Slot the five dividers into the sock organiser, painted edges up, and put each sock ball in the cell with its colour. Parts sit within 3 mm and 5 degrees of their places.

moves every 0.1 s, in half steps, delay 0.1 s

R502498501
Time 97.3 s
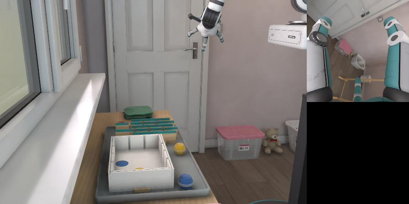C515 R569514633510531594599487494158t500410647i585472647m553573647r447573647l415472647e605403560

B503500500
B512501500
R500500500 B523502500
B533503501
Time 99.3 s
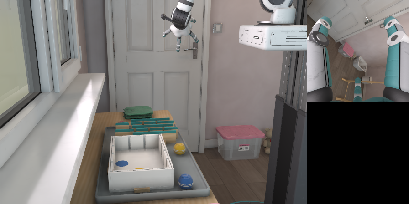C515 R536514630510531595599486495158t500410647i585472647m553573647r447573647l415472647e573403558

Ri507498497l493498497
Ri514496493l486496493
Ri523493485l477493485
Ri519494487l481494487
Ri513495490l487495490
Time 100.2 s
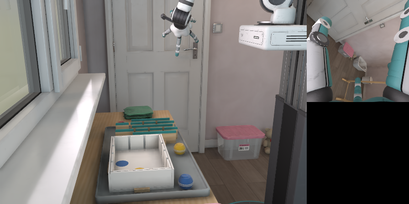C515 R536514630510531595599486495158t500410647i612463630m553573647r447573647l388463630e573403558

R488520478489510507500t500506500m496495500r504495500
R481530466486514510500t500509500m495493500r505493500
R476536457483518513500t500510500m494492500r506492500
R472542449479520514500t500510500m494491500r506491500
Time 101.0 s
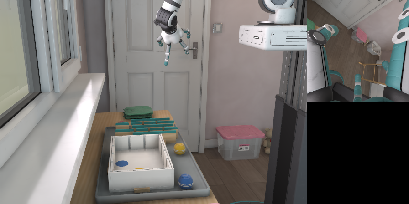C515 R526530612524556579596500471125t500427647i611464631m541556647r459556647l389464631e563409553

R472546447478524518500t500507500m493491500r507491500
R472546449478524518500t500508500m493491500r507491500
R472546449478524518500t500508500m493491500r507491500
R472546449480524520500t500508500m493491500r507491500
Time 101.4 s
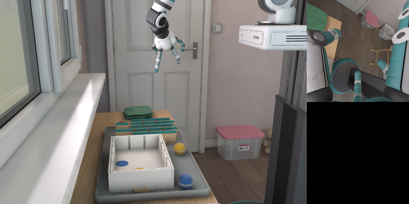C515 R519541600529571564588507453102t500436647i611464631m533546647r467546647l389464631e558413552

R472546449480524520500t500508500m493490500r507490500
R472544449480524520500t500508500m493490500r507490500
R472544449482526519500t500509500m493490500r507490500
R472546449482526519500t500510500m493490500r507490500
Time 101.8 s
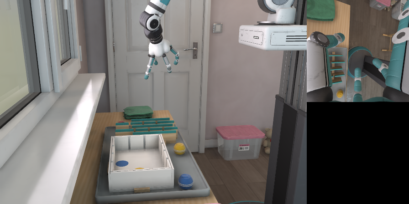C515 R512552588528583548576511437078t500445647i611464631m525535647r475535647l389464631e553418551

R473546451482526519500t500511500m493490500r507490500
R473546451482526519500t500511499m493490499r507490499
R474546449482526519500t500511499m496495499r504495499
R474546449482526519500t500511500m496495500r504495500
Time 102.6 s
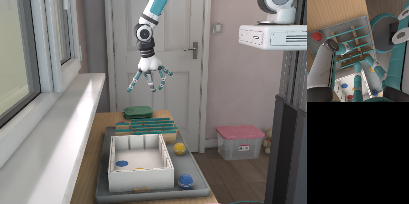C515 R499573564516597516541509409036t500472646i611464631m515520647r485520647l389464631e545428549

R475544451486528518500t500502500i501500498m500499500r500499500l499500499
R475542453486528518500
R479540458488526516500t500496502m502503501r498503501
R483530467491520513500t500507497i501500499m496495497r504495497l500500499
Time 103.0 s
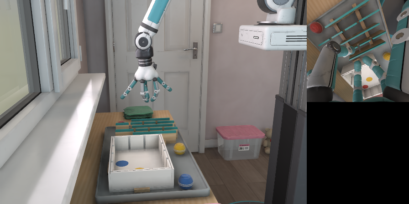C515 R492584553505600505519503402030t500475646i609465632m513518646r487517646l389464631e541434547

R488520476494514510500t500501500i504499496m501502500r499502500l497499497
R495510487495506505500t500501501i504499496
Ri504499496m503504502r497504502l498499498
Rl496499496
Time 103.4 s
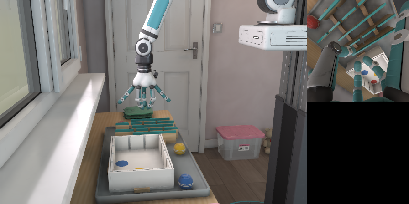C515 R490588548500600500511500401030t500477646i609465633m513518646r487518646l390464632e540436546

R503498503500500500500
hold
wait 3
R502496501
hold
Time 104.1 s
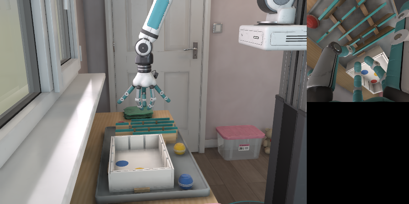C515 R490588548500600500511500401032t500476646i608465633m514519646r486519646l389464631e540436546

hold
hold
R502514501
R502532501
R501558504
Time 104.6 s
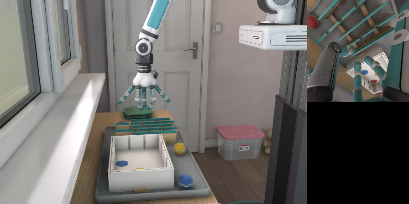C515 R490590548500600500511500401032t500476646i608465633m514519646r486519646l389464631e539439546

R501574504
R501566502
R501542502
R502518501
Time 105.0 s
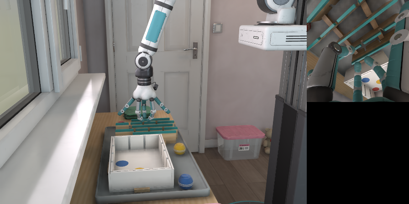C515 R490604549501600500511500401032t500476646i608465633m514519646r486519646l389464631e534450547

hold
hold
R501512502t500501500i504498496m499499500r501499500l498499498
R500528500500502500500t500505500m497496500r503496500
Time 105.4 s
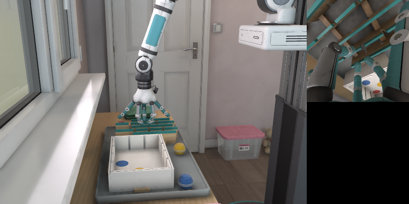C515 R489606549500600500511500401032t500476646i608465633m514519646r486519646l389464631e534452547

R500532500
R501526502t500505500m497496500r503496500
R502520501t500505500m497496500r503496500
R502514501t500505500m497496500r503496500
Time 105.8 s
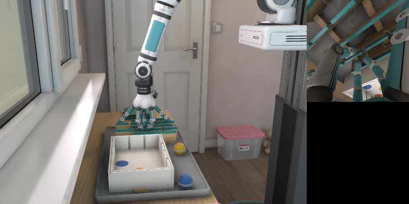C515 R489612549500600500510500401022t500482646i609464632m511515647r489515647l389464631e532458547

R502506501t500505500m497496500r503496500
R502502501t500505500m497496500r503496500
Rt500505500i503499497m497496500r503496500
R502500501t500505500m497496500r503496500
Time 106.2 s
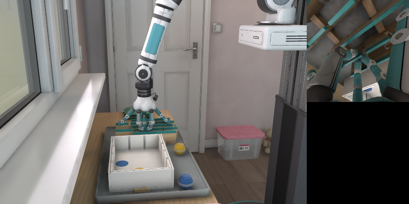C515 R489614549500600500510500401010t500488647i610464632m508511647r492511647l389464631e532459547

Rt500505500m497495500r504495500
R501500502t500500499m497497499r501499499
R501502502t500511493i502500498m493491493r507491493l500500499
Rt500522484i499500501m487483485r512483485l502501502
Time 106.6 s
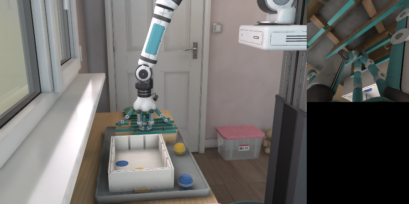C515 R489614549500600500510500401006t500490647i610464632m507509648r493509648l389464631e532459547

R502496499t500529477i496501503m484479480r516478480l505502504
R502490499i494502504l506502505
R501478502i494502505l506502505
R502462501t500527479i494502504l506502505
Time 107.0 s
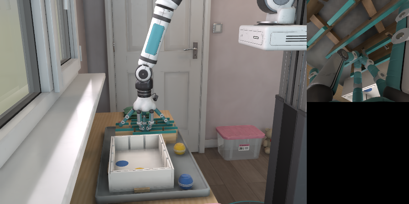C515 R489613549500600500510500401002t500492645i604466636m505508646r494508646l395466636e532457547

R502436499i494502504
R502416493498502501500
R503420481498514501500i494502504
R504438468500526500500i494502503
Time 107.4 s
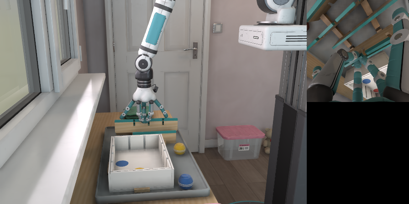C515 R489599547499600500508500400002t500492645i598468641m505508646r494508646l400468640e536444545

R504460462499534498500
R504478460499536498500
R503488458500538500500i496501502m486479482
R505492455500538500500
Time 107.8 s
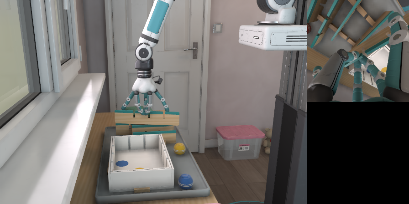C515 R490592539500600500482500402002t500492645i592470644m505508646r494508646l400468640e539439540

R505496455498536501500
R505498455498536501500
R505498455498538501500
R503498456500538500500
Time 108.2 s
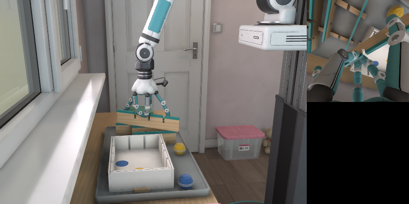C515 R491591528500600500455499411002t500492645i589471645m505508646r494508646l400468640e539439533

R503498458500538500500
R505498457498538501500
R505498455498538501500
R505498455498536501500
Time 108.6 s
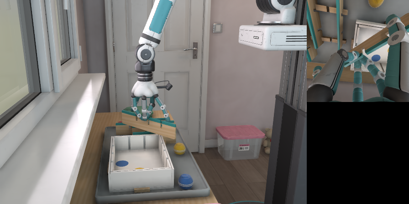C515 R491591518499600499431499428002t500492645i589471645m505508646r494508646l400468640e540439527

R505498455500536500500
R505496457499538498500
R505496455498538499500
R505498455498538501500
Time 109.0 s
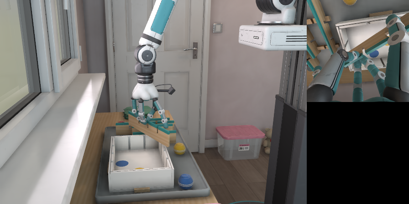C515 R492591508500600499413500450002t500492645i589471645m505508646r494508646l400468640e541440521

R505498455500538500500
R505498455500536500500
R506502451498536501500r516478480
R505506449498532501500
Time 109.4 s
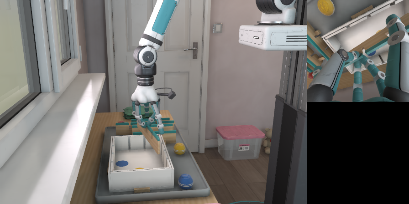C515 R492591497500600499403500476002t500492645i589471645m505508646r494508646l400468640e542441515

R504512460500520500500
R504516476500510500500
R503510489
hold
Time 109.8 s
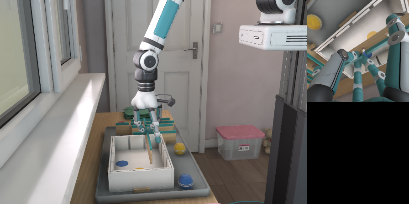C515 R493595489500600500400500490002t500492645i589471645m506508646r494508646l400468640e543445511

hold
hold
hold
R501504504
R502508506498498501500
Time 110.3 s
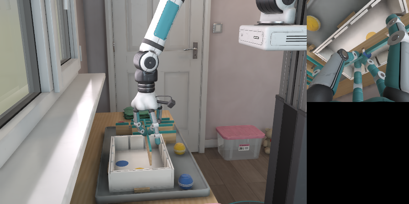C515 R493595489499600499401499490002t500492645i589471645m506508646r494508646l400468640e542445511

R503510503
R502510501
R502512501m487480483
R501512502
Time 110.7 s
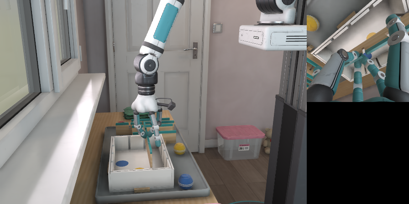C515 R493598490499600499401499489002t500492645i589471645m506508646r494508646l400468640e541447511

R501516502
R502518501
R502520501
R502520501
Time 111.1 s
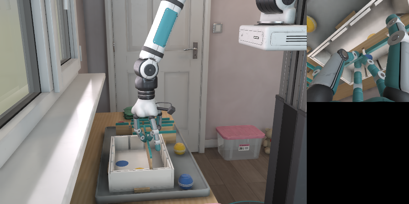C515 R493602490499600499401499489002t500492645i589471645m506508646r494508646l400468640e540451510

R502518501
R501514502
R502516501
R502520501
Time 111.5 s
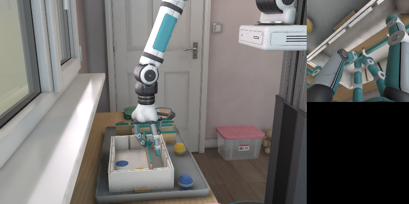C515 R493606490499600499401499489002t500492645i589471645m506508646r494508646l400468640e539455510

R502522501
R501520502
R501516502
R502512501
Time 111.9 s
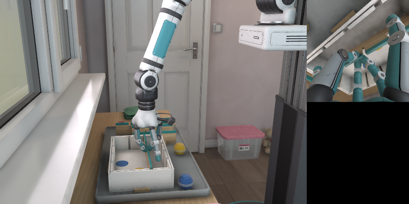C515 R493611490500600499401499489002t500492645i589471645m506508646r494508646l400468640e538459510

R502506501
hold
hold
R502500501t500514491m493489493r508488491
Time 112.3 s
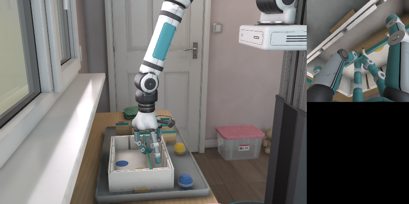C515 R493612490499600499401499489002t500492645i589471645m506508646r494508646l400468640e538460510

Rt500499500m500499500r500499500
Rm500501500r500501500
Rm500501500r500501500
Rt500500499m500501499r500501499
R502496501m500500499
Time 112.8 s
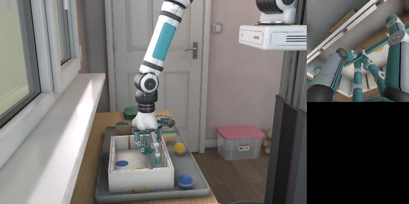C515 R493613489499600499401499489006t500490646i589471645m507509647r493510647l400468640e538460509

R503492503t500496499i502500499m503503499r498503499l499500499
R501488502t500490500i512496493m505506500r496506500l494498495
R501478502t500486500i516495490m506509500r494509500l493498495
R502464506500502500500t500490501i516495490l491497493
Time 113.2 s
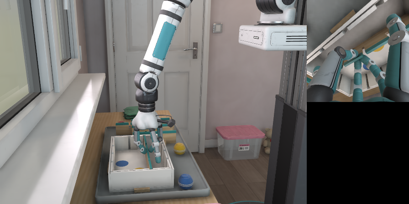C515 R493611490499600499401499489016t500483645i595469642m510513646r491513646l398467638e539458510

R502448522500508500500i512496491m503505500l492497493
R501438543500514500500i509497493
R501456560500524500500i506498495l496499496
R499482568500534500500l496499496
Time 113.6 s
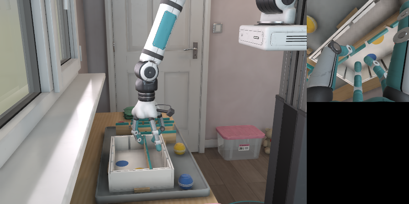C515 R493600496499600498400499497031t500476646i610464632m514519646r486519646l390465632e540447515

R500498570500538500500
R500498570502538499500
R499498568502538499500
R501498568500538500500
